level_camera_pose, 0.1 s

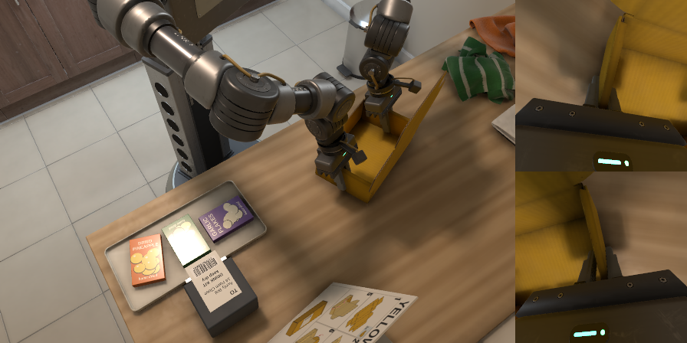R 178 940 582, 28 93 -22, -61 0 -79, 18. L 319 945 764, 29 93 -21, -60 0 -80, 9. Base. Camera 1825, -4 83 55, 100 5 0
R544735395528593478439500421018 L580736441529593479440500420009 B500500500

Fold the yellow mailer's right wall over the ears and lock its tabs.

R545736394529593477439500421013 L580738441530593478440500420007
